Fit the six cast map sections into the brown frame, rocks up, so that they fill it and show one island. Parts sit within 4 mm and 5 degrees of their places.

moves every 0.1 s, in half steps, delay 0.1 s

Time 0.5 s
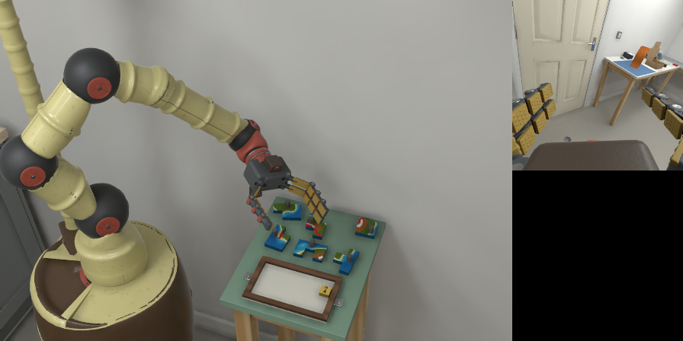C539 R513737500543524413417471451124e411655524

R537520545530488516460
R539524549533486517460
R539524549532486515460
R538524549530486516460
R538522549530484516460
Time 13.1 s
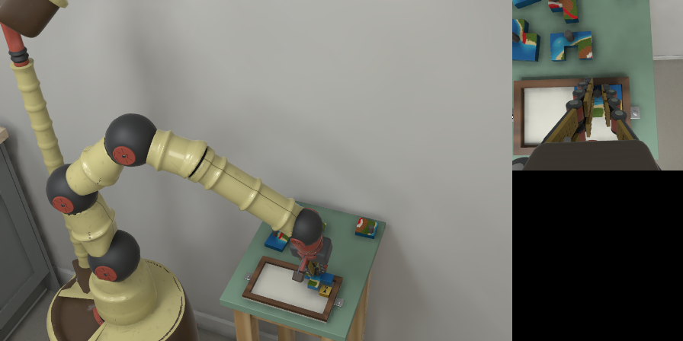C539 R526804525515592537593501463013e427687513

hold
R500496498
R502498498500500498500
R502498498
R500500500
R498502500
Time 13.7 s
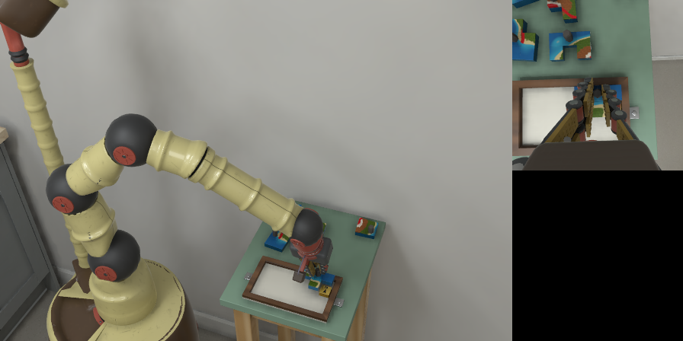C539 R526804525515591537593500463013e427688513

R498506500
R498508500
R498508500
R500508500
R500506498
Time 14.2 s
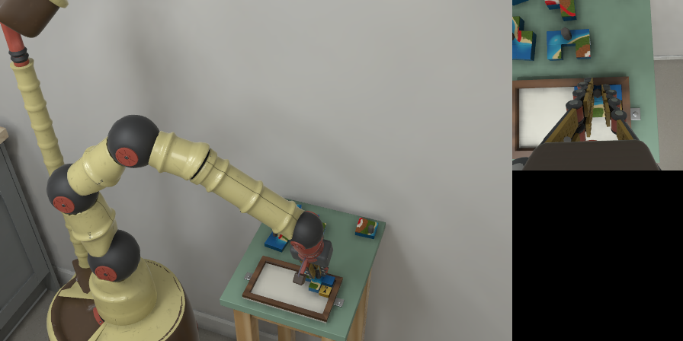C539 R527807525515592537593500463013e428688513

R500504498
R498502500
R498500500
hold
hold
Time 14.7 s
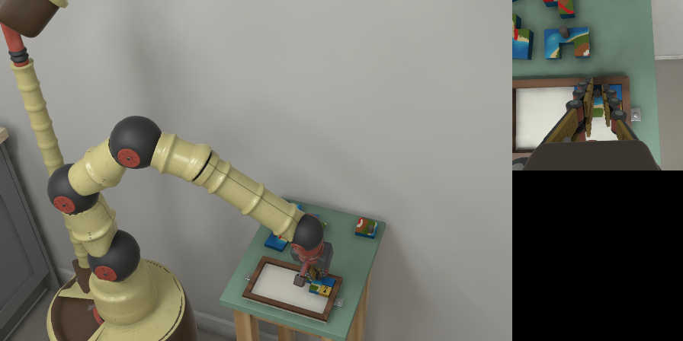C539 R527808525515592537593500462013e429689513

hold
R498496500500500500517
hold
hold
hold
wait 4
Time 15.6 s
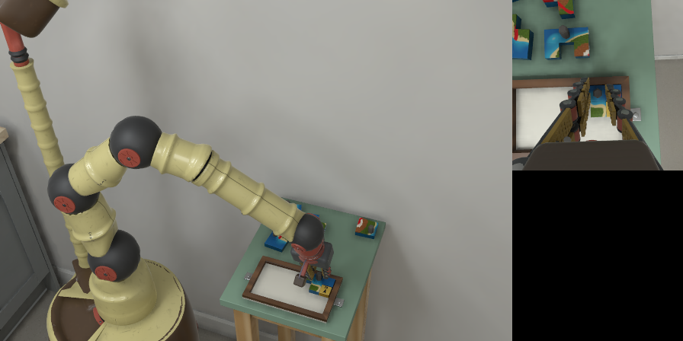C539 R527808525515592537593500462030e429689513

hold
hold
R498482500
R503464503
R523448521500496500500
R542448542500490500500
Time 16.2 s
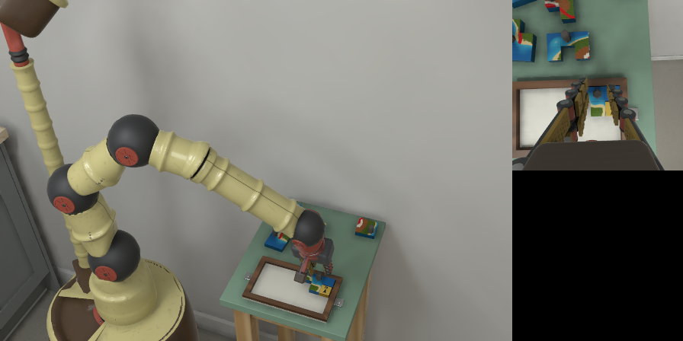C539 R529802526515591538593500463030e428687513

R561466560502480500500
R569486569502472500500
R573498572502470500500
R574498574503470497500
R572498574503470497500
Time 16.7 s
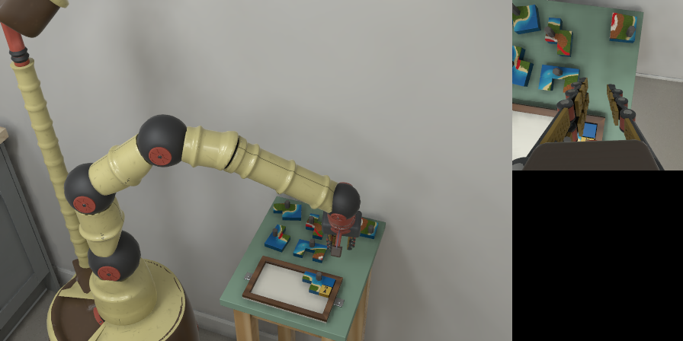C539 R546798544505591540599501485030e447692516

R570498575503470497500
R571502572503470497500
R569508571504470499500
R556510557504476499500
R540510540503482497500
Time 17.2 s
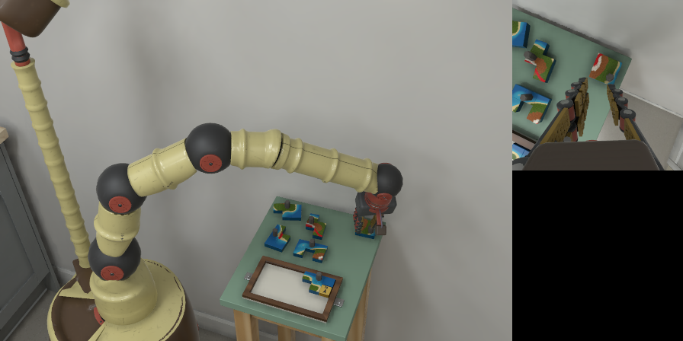C539 R564800562494591542599501512030e469705523

R519504522
R507498513502496498500
hold
hold
hold
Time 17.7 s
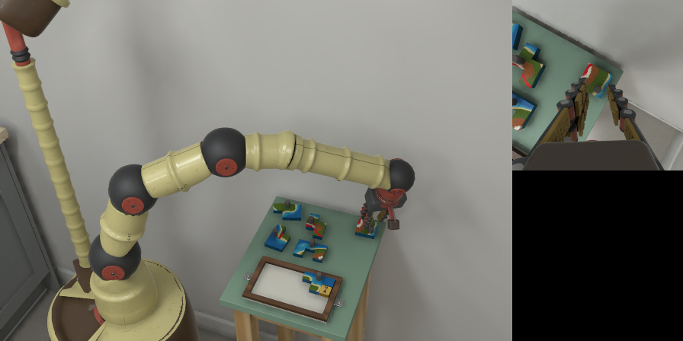C539 R567801565493590543599500516030e472707524

hold
R497510505
R496524509
R494534510
R495530507502498500500
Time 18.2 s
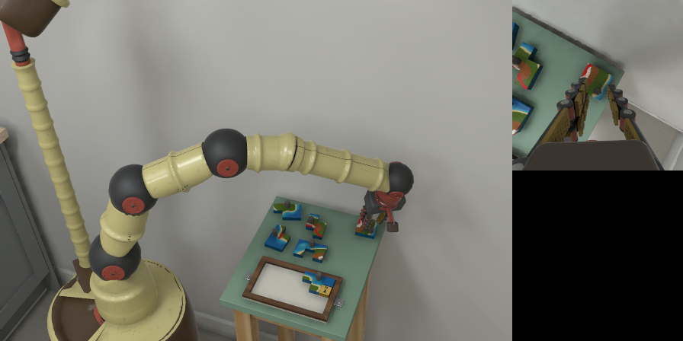C539 R567806567493590543599500516030e473709525

R497520503
R498510500500500500500
R498502500
hold
hold
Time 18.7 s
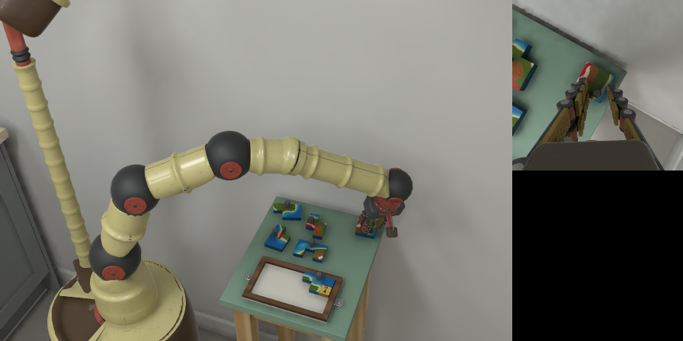C539 R567809567493590543599500517030e474710525

R496496501500500500470
hold
hold
hold
hold
hold
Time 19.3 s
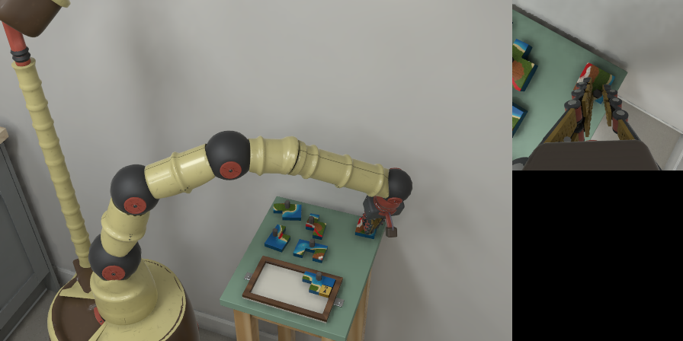C539 R567809567493590543599500517014e474710525

hold
hold
hold
hold
R498492500
R498486500
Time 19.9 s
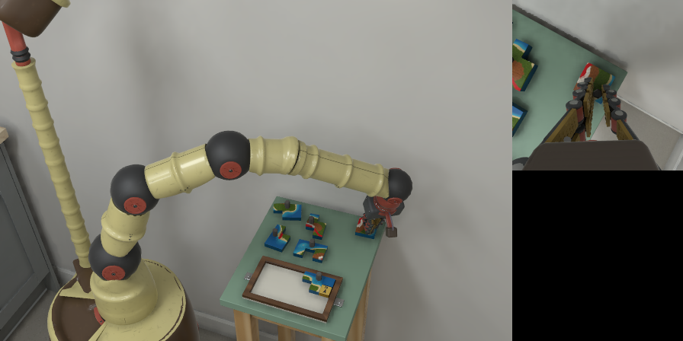C539 R567809567493590543599500517013e474710525

R498478498
R498476498
R498482500
hold
R498496500
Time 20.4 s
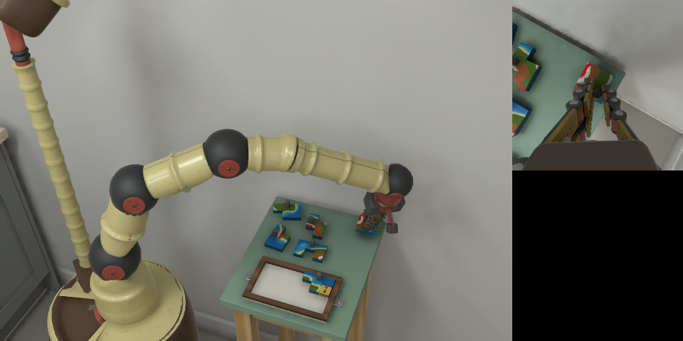C539 R567806567493590543599500517013e473709525

hold
R496492499
R493478497500508500500
R489462494500516500500
R473452481500526500500
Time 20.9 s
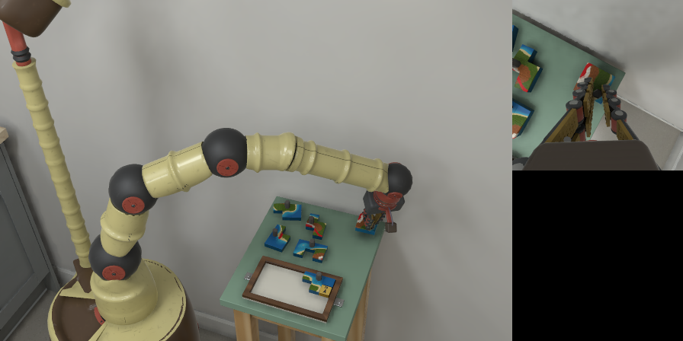C539 R567804567494590543599500513013e472708525

R454456469500534500500
R444470459500538500500
R439484454500538500500
R438494452498536502500
R439496454498536502500
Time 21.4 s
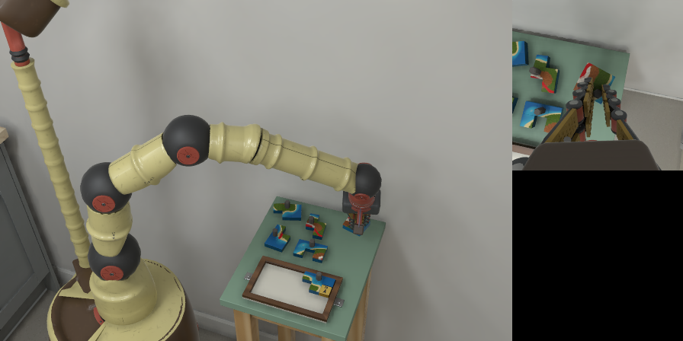C539 R553797556510590543598500479013e450694520

R437496455498538502500
R436496453498538500500
R436496453498538500500
R438496452498538500500
R437496455500538502500
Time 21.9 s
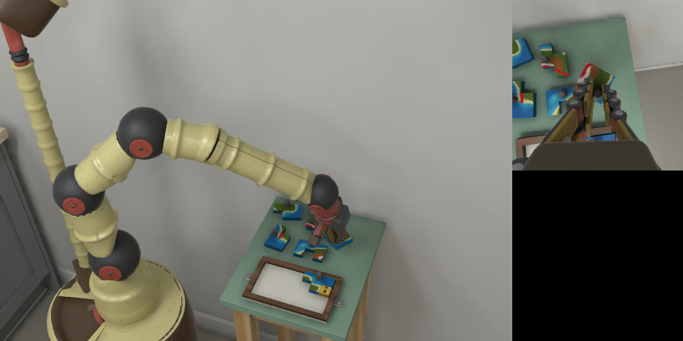C539 R539797545522590538586500450013e432687518

R437496455500538502500
R436496453498538502500
R438498452498538502500
R438496452498538500500
R439498454498538500500
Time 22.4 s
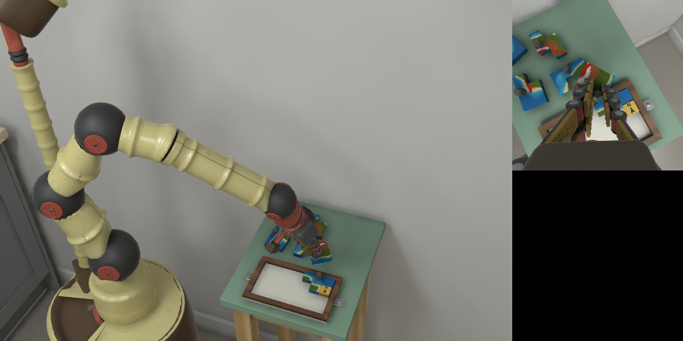C539 R522797531535590527561500421013e407682517

R437496455498538502500
R438496452500538502500
R438498452500538502500
R439502454498538502500
R443516457498538500500
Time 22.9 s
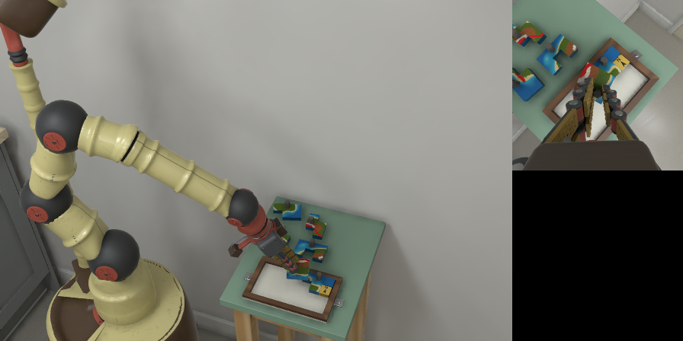C539 R506797519541590514531501405013e389681519

R453526461498534500500
R468532474498524502500
R485526487498512502500
R495518495
R500508498
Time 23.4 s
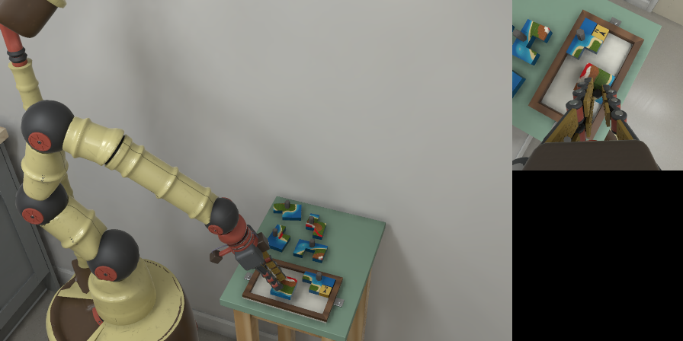C539 R499804514542590506513500401013e385682520

hold
R498496498
hold
hold
hold
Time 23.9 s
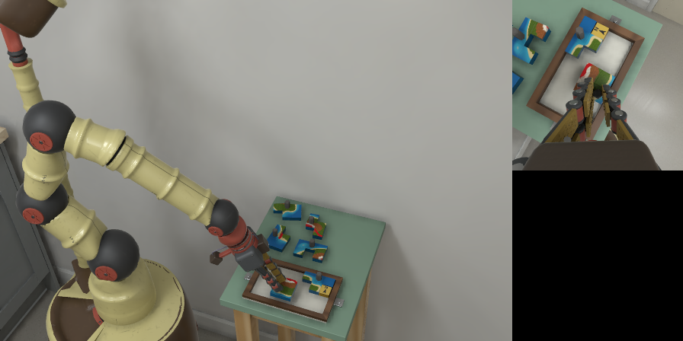C539 R499805514542590506513500401013e385682520

hold
R500498498
hold
R500498498
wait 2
R499500496502502498500
R499502496
R498506498
R498508498
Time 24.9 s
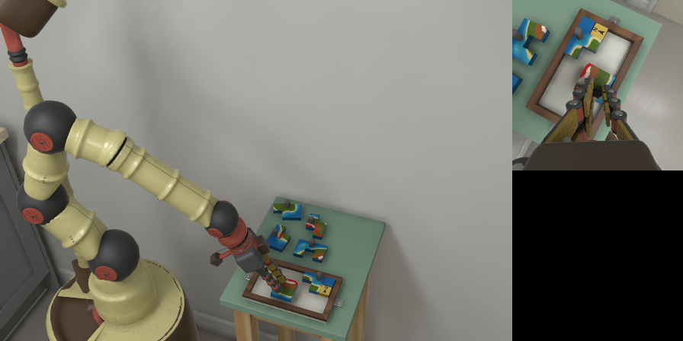C539 R499805513543590506513500401013e386682520

R500510498
R499510496
R497506497
R498502498
hold
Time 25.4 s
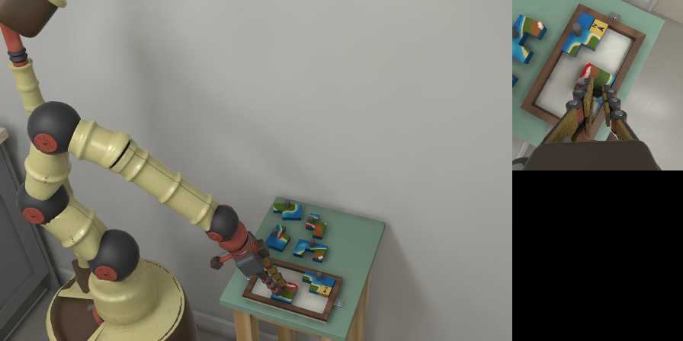C539 R499808513543590506513501401013e387682519

hold
R500498498
hold
R498498498500500500517
hold
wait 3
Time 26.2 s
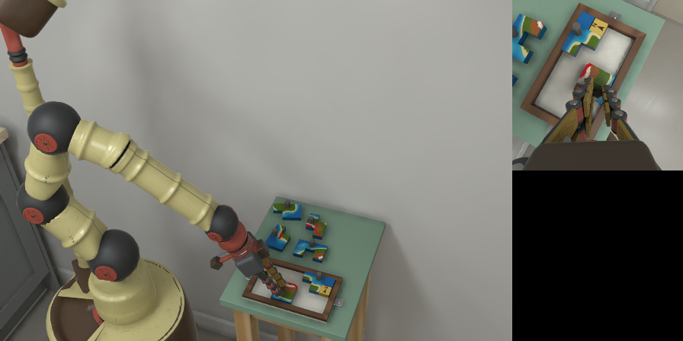C539 R499808513543590506513500401017e387682519

hold
hold
hold
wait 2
R500480500
R501464506
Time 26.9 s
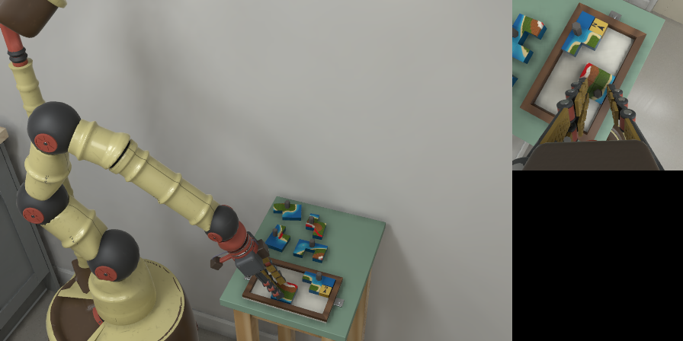C539 R499807513543590506513500401030e387682519

R515450530e479502497
R529450555498500502500e499498488
R544464576499498504500e533492484
R554484588e561488489
R555500592503498503500e573496498
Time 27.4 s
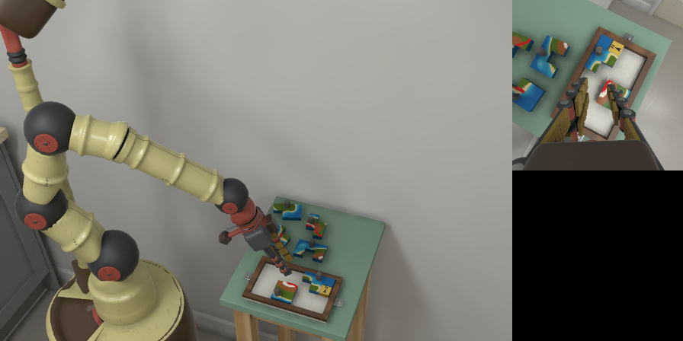C539 R507798528541591505513499401030e391681517

R556500594503498503500
R553502593
R551508589502498502500
R541512573502498502500
R530512551502498502500
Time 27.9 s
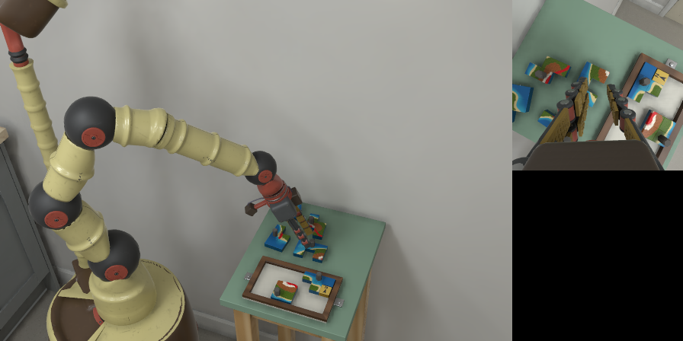C539 R520800550539592505514499401030e406681520

R514506528
R505502513502498500500
R501500504
hold
hold
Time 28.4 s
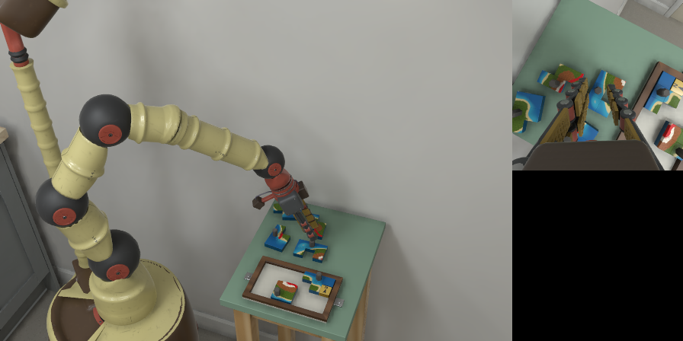C539 R523801556538592506515500401030e413682523

hold
R502512498
R503528497
R504538499500500502500
R504534499
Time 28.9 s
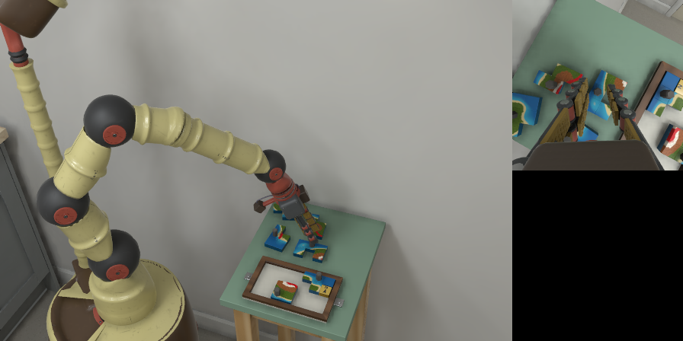C539 R524806556538592506515500401030e415683523

R502522498
R497512497
R498502498
hold
hold
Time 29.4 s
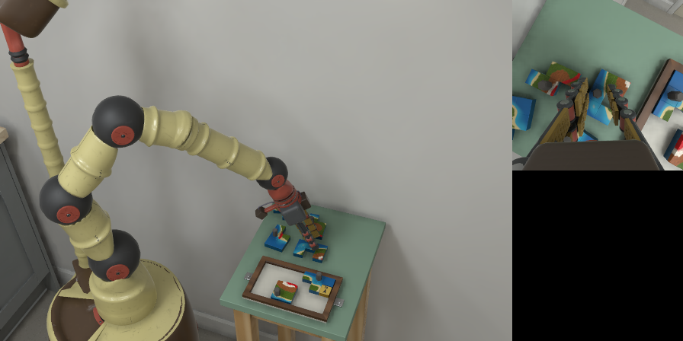C539 R524810556537593506515500401030e419684524

R500498498500500500470
hold
hold
hold
hold
hold
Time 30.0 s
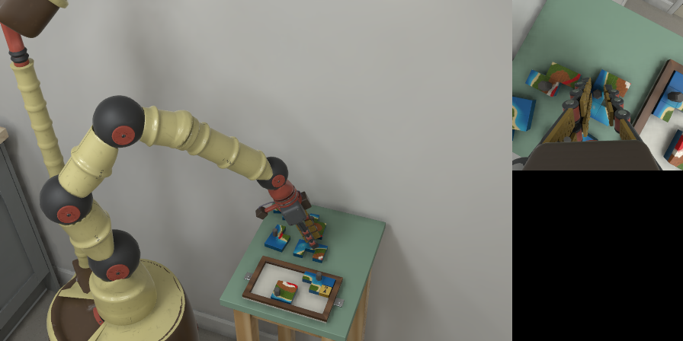C539 R524810556537593506515500401013e419684524

hold
hold
hold
hold
R498490498
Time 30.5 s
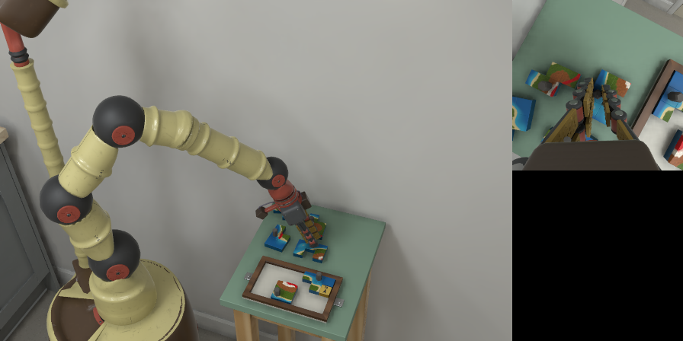C539 R524810556537593506515500401013e419684524

R498484498
R498478498
R500478498
R500484498
hold
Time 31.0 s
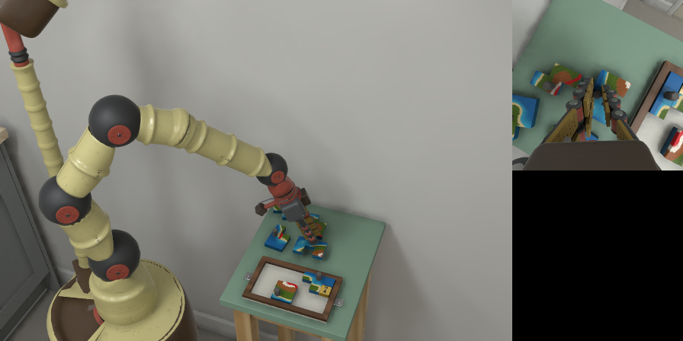C539 R524807556537593506515500401013e417683524

hold
R495476495
R487458488
R464448469
R439458448500502500500
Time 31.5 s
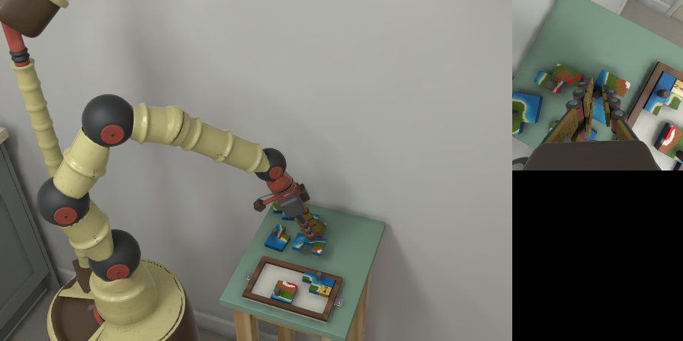C539 R521800553537593506515500401013e411681521

R424472435
R422490433
R429508438
R441518447
R462522465
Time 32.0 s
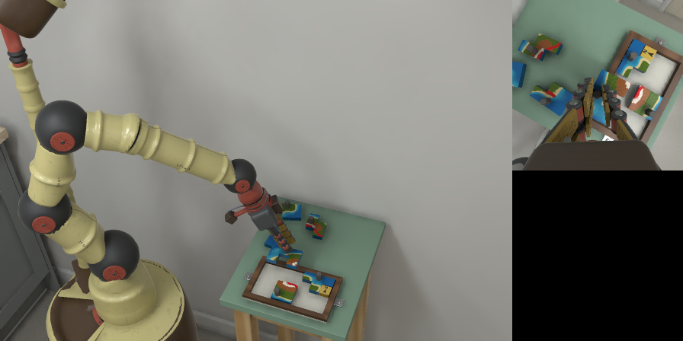C539 R503799538538592506514501401013e390680516

R480522482
R492516492
R495508495
R497500497
hold
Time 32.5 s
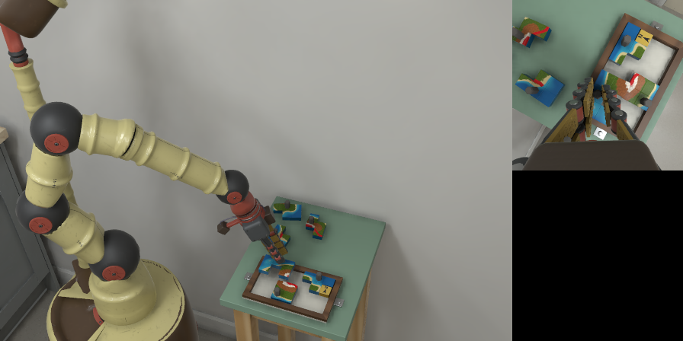C539 R501803536537593506514500401013e390681516

hold
R500498498500502500500
R498500498
R498504498
R498508498
R500510498
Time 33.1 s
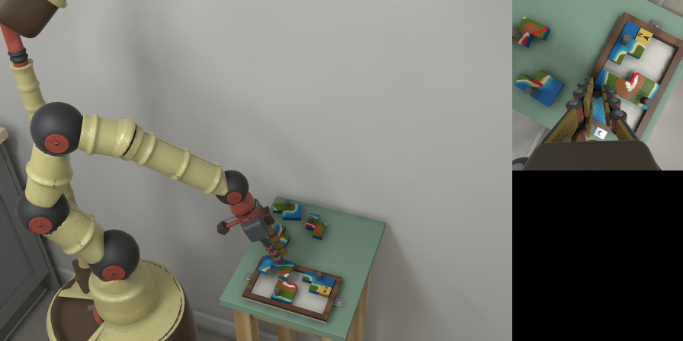C539 R501804536537593505513500401013e391681516

R500510498
R498510498
R498508498
R498508498
R498508500
